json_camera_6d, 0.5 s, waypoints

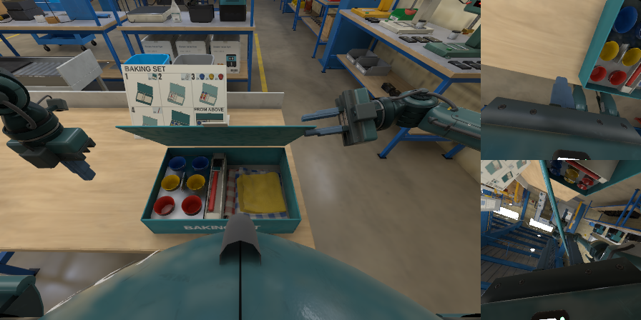R 151 -76 393, -98 14 10, 13 99 -10, 24. L -358 33 418, 1 66 75, 100 -1 0, 0. Base. Head 0 49. Camera 549, 0 -66 -75
{"right": {"position": [0.151, -0.076, 0.393], "rotation": [0.114, 0.088, 0.990, 0.131, 0.986, -0.103], "gripper": 0.024}, "left": {"position": [-0.358, 0.033, 0.418], "rotation": [-0.008, -0.754, 0.657, 1.000, -0.015, -0.004], "gripper": 0.000}, "base": [0.000, 0.000, 0.000], "head": [0.000, 0.851]}

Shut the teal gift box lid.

{"right": {"position": [0.150, -0.028, 0.394], "rotation": [0.120, -0.107, 0.987, 0.230, 0.970, 0.077], "gripper": 0.024}, "left": {"position": [-0.358, 0.033, 0.418], "rotation": [-0.008, -0.754, 0.657, 1.000, -0.015, -0.004], "gripper": 0.000}, "base": [0.000, 0.000, 0.000], "head": [0.003, 0.851]}
